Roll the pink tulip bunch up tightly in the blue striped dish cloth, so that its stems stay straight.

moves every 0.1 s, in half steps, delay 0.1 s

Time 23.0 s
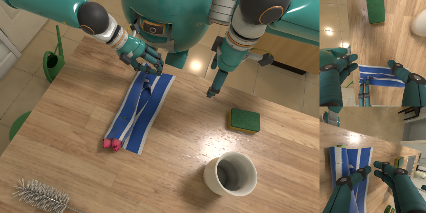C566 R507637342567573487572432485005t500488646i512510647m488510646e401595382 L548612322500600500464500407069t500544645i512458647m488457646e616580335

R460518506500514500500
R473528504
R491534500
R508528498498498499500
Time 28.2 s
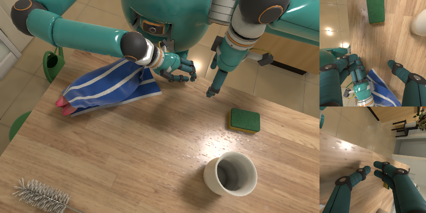C566 R538644342575565504565424504005t500488645i512510647m488510646e423611363 L548612322500600500464500407069t500544645i512458647m488457646e616580335

R497460501t500494500i500507500m500507500
R488446501t500486500i500515500m500515500e494468506
R476442503500500504500t500478500i500522500m500522500e484460512
R460448503500500513500t500474500i500526500m500526500e483452516
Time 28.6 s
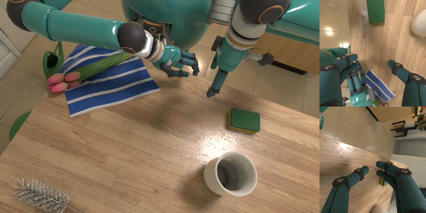C566 R535634342575566504566425504029t500476646i512522647m488522647e422605365 L548612322500600500464499407069t500544645i512458647m488457646e616579335

R444456507500500521500t500473500i500528500m500528500e481450519
R430454508499500522500t500478500i500523500m500523500e473448524
R420454510499498524500e471446532
R418452509499498524500
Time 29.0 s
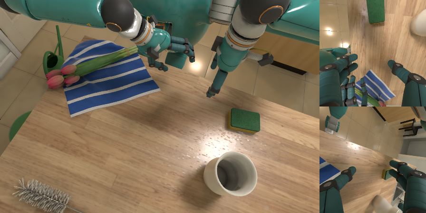C566 R520624344563578504577437504086t500448646i512551647m488551647e416594370 L548613322500600500464500407069t500544645i512458647m488457646e616580335

R427454509499500522500
R442466508500500518500
R461478504500500513500
R481488501
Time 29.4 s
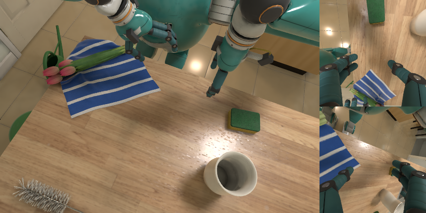C566 R507616346552585503585448505090t500446646i512553647m488553647e412587376 L548612322500600500464500407069t500544645i512458647m488457646e616580335

hold
hold
hold
hold
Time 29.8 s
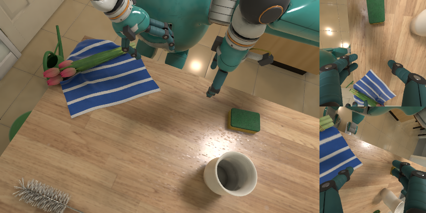C566 R506616346552586503585448505090t500446646i512553647m488553647e412587376 L548612322500600500464500407069t500544645i512458647m488457646e616580335

R486506492505518498500t500506500i500497500m500496500 L488506505500516500500
R467512485511540497500t500514500i500489500m500488500 L474512511500536500500
R450516478517560493500e453494545 L458518519502554501500e476486485
R442518474520572492500t500508500i500489500m500488500e450490555 L451522524502568501500e469484481
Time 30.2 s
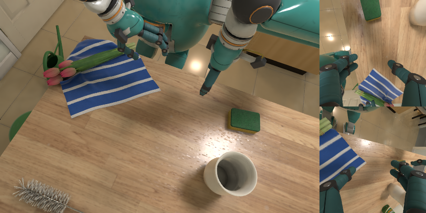C566 R500618343554584495582447478071t500457646i512545647m488544647e406586381 L543615324500600500443500418069t500544645i512458647m488457646e613578333

R438520472521580491500i500488500m500488500e454490557 L448526525500576500500e462488478
R438522472523582492500t500502500i500488500m500488500e460492554 L447528524500576500500e459492476
R436520471523582492500t500506500i500488500m500488500e469486549 L446526525502576501500e454492476
R438520472524582490500t500511500i500489500m500495500e476484546 L446524525502576501500
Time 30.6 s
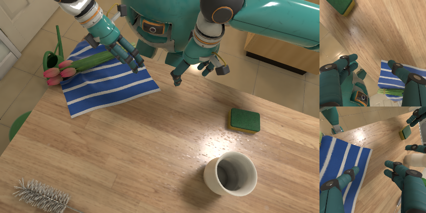C566 R487622336550583477548450428053t500461646i512532647m488531647e397584393 L532620330500600501407500462069t500544645i512458647m488457646e604576327

R438520472524582490500t500512500i500494500m500495500 L446524525501578503500
R439520470523582492500t500502499i500498499 L446526525501578503500
R439520470523582492500t500508498i500492498m500490498 L448526525500578500500
R441518471523582492500t500502500i500498500m500499500e502480513 L448526525500576500500e442502476
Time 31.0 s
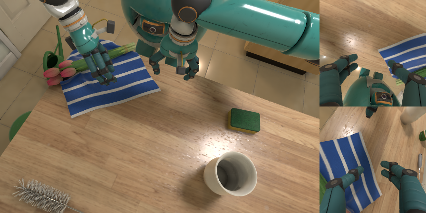C566 R473627329538585463492464407038t500470645i512525646m488525647e395581399 L520626335500600501402500520069t500544645i512457647m488457646e592576321

R446518474524582493500t500511498i500493498m500494498e510476503 L457522520501576503500e452504484
R456514477523582492500t500501501i500502501m500502501e514478494 L467518514501574503500
R466514479520576492500t500500501e517482489 L472518515502566501500
R468516483519566494500m500503501 L469522515500556500500
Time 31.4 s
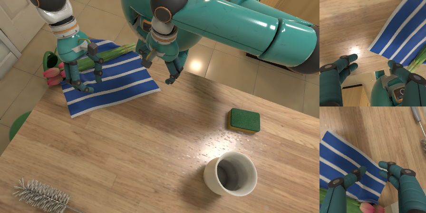C566 R462630324520590461438481424030t500475645i512523646m488523646e397577399 L512630339500600502427499568069t500544645i512457647m488457646e582578317

R462524482514552494500 L465530515500544500500
R458532477509538496500 L464536517502532501500
R456542477508532498500 L464542517502528501500
R461544479508532498500 L469544515499528502500
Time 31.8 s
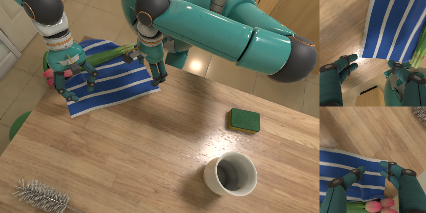C566 R453637320511593464416489447033t500474646i512524647m488525647e398578396 L504638342500600502449498586069t500544645i512457647m488457646e572582314

R468540483509532496500 L476540512499526502500
R475534487508530498500 L481534510500524500500
R486520492505518498500 L490520506500514500500
R496506498
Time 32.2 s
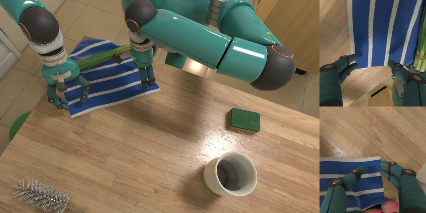C566 R447644317506595468407494465033t500474646i512524647m488525647e399581393 L500645344501600502464499593069t500544645i512457647m488457646e566586312

L500500500
hold
R500502500 L500502500
R500514500 L500514500
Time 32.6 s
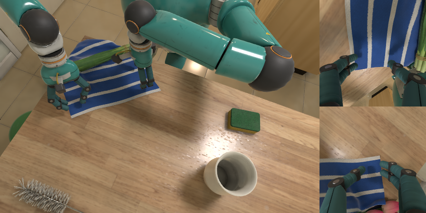C566 R448645317506595468406494465033t500474646i512524647m488525647e399581393 L500645344500600502464499593069t500544645i512457647m488457646e566586312

R501526498 L500526500
R501526498 L500526500
R499520497 L500520500
R501514498 L500512500
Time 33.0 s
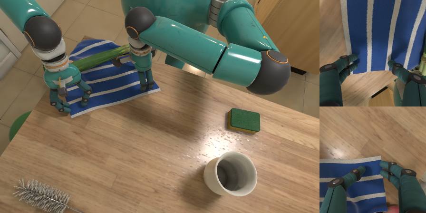C566 R448650316506595468407494465033t500474646i512524647m488525647e398583392 L500650344500600502464498593069t500544645i512457647m488457646e566589311

R501508498 L500508500
R501508498 L500506500500502500500
hold
R502506496 L502504496502500501500
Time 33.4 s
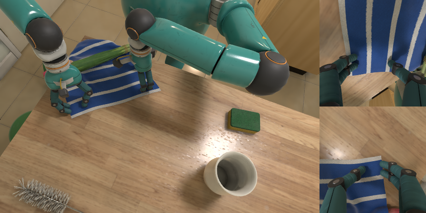C566 R448650316506594468406494465033t500475646i512524647m488525646e398583392 L500651345500600501464499593070t500544645i512457646m488457646e566589311

R505506491500498500500 L501504494502498501500
R508506481499496502500 L503504490502496501500
R511504474501494503500 L506506485503494499500
R516500470501492503500t500499500 L510506481503492499500i500498500
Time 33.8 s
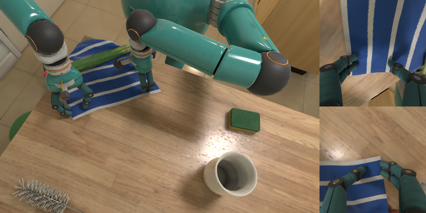C566 R449650313506595468407493463032t500475645i512524647m488525646e400584389 L500651343500600501462499592069t500544645i512459646m488457646e567589311

R519498465499492502500 L512504477501490498500
R524498459498490504500 L513506475500490500500i500496501m500499501
R526496455498490504500 L514504474502488501500i500496501
R530494452500488504500 L516504470503486499500i500495501
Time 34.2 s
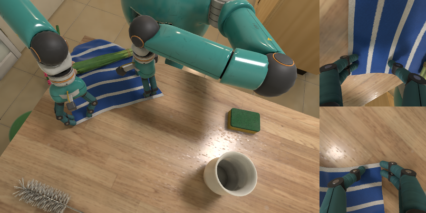C566 R454649305506595468411491456033t500474645i512524647m488525647e406585382 L503651338499600501455499589069t500544646i512458646m488458647e572590311

R532498449500488504500 L517506468503486499500
R534504448497488505500 L520506470500486500500
R537506447497486505500 L521506468500486500500
R539504448498486504500 L523506469503486499500i500496500
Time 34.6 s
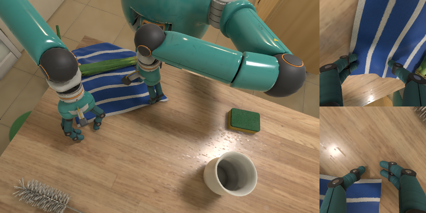C566 R461649294505595468416487448033t500474645i512524647m488525647e416588372 L506651332499600500446499584069t500544646i512458647m488458647e578591311

R541504449500488504500 L523506469503484499500
R541498454499488506500 L523506469502484501500i500496500m500498500
R541494456497488505500 L522506471502486501500
R538494459498488504500 L521506473502488501500
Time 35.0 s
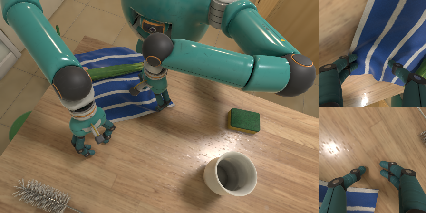C566 R470649283505595468422484440033t500474645i512524647m488525647e428591365 L511651326499600501438499578070t500544646i512457646m488457647e584591312

R536496462498488504500 L522506475501488498500
R535502464498490504500 L521506477501488498500
R533504468498492504500 L519506481502488501500
R527506474499492502500 L517506484502490501500
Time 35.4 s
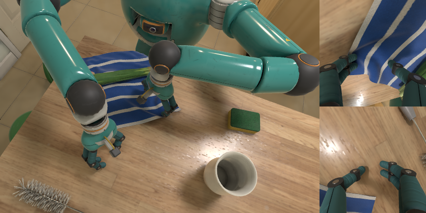C566 R478649276506595468427482434033t500474645i512524647m488525647e440595360 L515651321500600501431499573070t500544646i512457646m488457647e588592313

R523506478499494502500 L514506487502494501500
R516506483499496502500 L510506490502496501500
R510506490 L508506493502496501500
hold
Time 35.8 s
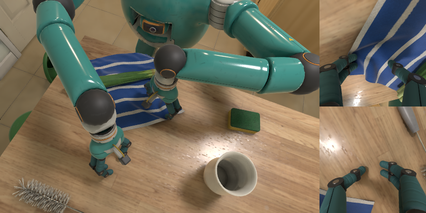C566 R481649272506595468430481431032t500475645i512524647m488525647e446597358 L517651319499600501429499570070t500544646i512457646m488457647e591592314

R502506496 Li500498501
hold
Rt500498501
R500502500 L502504496
R495482504502502501500 L501496498m500500501
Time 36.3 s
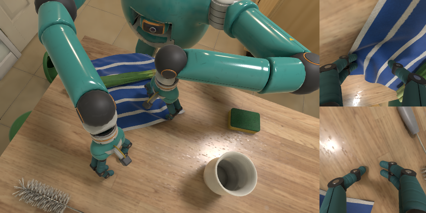C566 R482649272506595468430481431032t500476645i512524647m488525647e446597358 L517651319499600500428499570070t500544646i512457647m488456647e591592314

R490458510504506500500 L501484498
R483436518504508500500 L503476499m500501500
R479428532504508500500t500501500 L502474501t500496500i500503499m500503499
R470438548507510499500e457452525 L499474502t500489500i500510499m500511499
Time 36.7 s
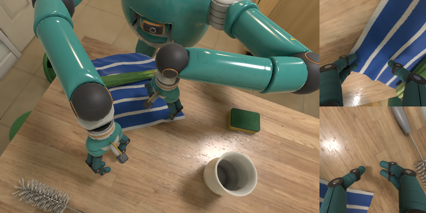C566 R479639275504595471427483434034t500474646i512524647m488525647e444590360 L517647319499600501428498570071t500544646i512455647m488457647e591591315

R460454563510514498500e443452531 L498476499i500511500m500511500
R448466581512516499500 L496476498t500495500i500505500m500505500
R442478596512514499500 L494478499t500497500i500505500m500504500
R439480601512514499500 L487480495t500497500i500502500
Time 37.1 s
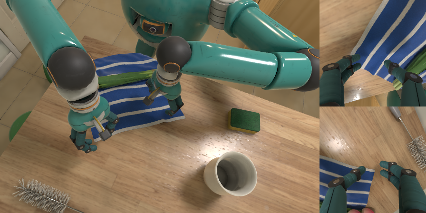C566 R470629291502597477420488441033t500475646i512524647m488525647e427581369 L517642319499600501428498570052t500534646i512464647m488466647e590589315

R441482602512516499500 L480486494501502498500t500491498i500506499m500507499
R446484605514516499500e430474564 L465490488501510498500t500498500i500502500m500502500
R456488608514516499500 L449496484500520500500t500502500m500499500
R469492613514518499500 L438500481500522500500m500498500
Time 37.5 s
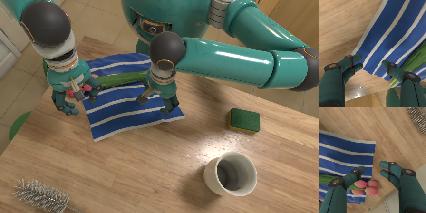C566 R457626314501599484414493450033t500475646i512524647m488525647e410576383 L511639317500600502432498573043t500529645i512468646m488470646e582588313

R484498616514518499500 L430502479500522500500
R496504618514516499500 L428500478497522501500
R504508616514516499500e468486556 L428500478497522501500e429498496
R507520601514516499500 L429500476500520500500
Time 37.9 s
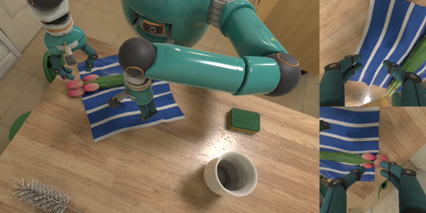C566 R455626340500600494408498461033t500475646i512524647m488525647e401573396 L495639312500600502446499584048t500533645i512468647m488468646e567589311

R507534581512514499500 L429500476500522500500
R505554550507508499500 L431502477499526502500
R502566526 L433502478499526502500
R502562510 L444508482500518500500
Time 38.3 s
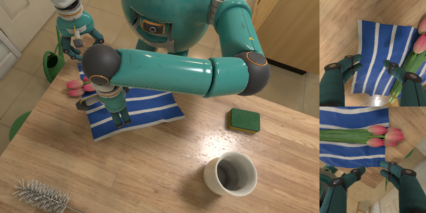C566 R456635355500600499405500468033t500475646i512524647m488525647e397576400 L480639307500600502462498592048t500533645i512468647m488468646e551591312

R501550503 L456514488500510500500
R500528500 L472522492
R503510499 L487528495
L496522498
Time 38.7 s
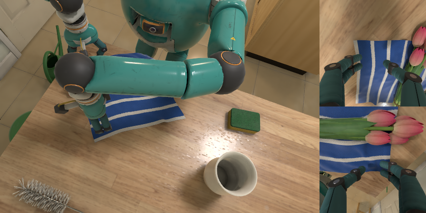C566 R456644356500600500405500468033t500475646i512524647m488525647e396579399 L472642304500600502468498595048t500533645i512468647m488468646e544594313

R500500500
L500500500
hold
R500502500 L500502500
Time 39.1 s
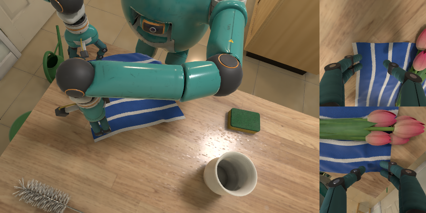C566 R456644356500600500405500468033t500475646i512524647m488525647e396579399 L471644304500600502468498595048t500533645i512468647m488468646e544594313

R500516500 L498516504
R500530500 L498532508
R500532500 L498534508
R500526500 L498526504
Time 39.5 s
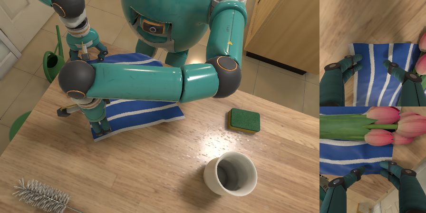C566 R456649355500600500405500468033t500475646i512524647m488525647e396581398 L471649305500600502468498595048t500533645i512468647m488468646e544597312

R500516500 L500516500
R500508500 L500512500
R500508500t500499500i500501500 L500512500500500500500
hold
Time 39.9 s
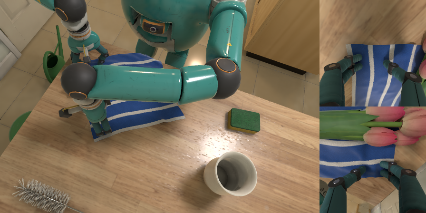C566 R456651356500600500405500468032t500475646i512524647m488525646e395582397 L471650305500600501468499595048t500533645i512468646m488468646e544597312

Lm500499501
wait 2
R497506496501500498500 L499510497
R494506490502498496500 L500508496
R491506484502496496500t500499500i500501500m500500501 L498508490503496499500i500500501
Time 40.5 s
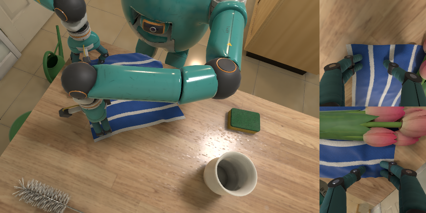C566 R455651355501600500405501468032t500474645i512524646m488524646e395582397 L471650305500600501468499595047t500533645i512468646m488469646e544597312

R487506477501492498500t500499500 L500508482503492499500
R484506471500490500500 L501508476503490499500
R480506465500488500500i500503501 L504510471503488499500i500497501m500497501
R479508459500486500500m500504501 L506510467503486499500
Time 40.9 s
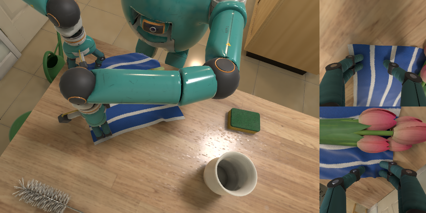C566 R452651349501600500408501461032t500473645i512524646m488521646e395584396 L471650301500600501461499592045t500533645i512471646m488470646e543598312

R479508455500484500500m500505502 L508510464503484499500i500495501m500496501
R479508450500484500500 L509510462502484501500
R479508446500484500500t500501500m500506502 L510510460500482500500i500494502m500495501
R480508444500482500500i500503501 L511510458501482498500i500494502
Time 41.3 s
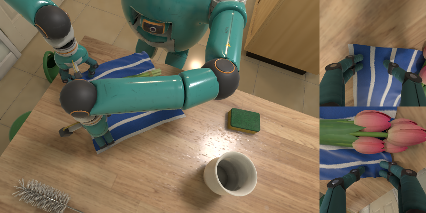C566 R448650339501600500413501451032t500473645i512524646m488522646e397586392 L472650293499600501450499587046t500533645i512470646m488470646e543598312

R482508445501482498500m500507502 L513510459501482498500i500494502
R483508446501482498500 L514512460503482499500m500496501
R484510444500482500500m500507502 L516512461503482499500i500494501
R488510446500482500500i500503501 L517512464503482499500
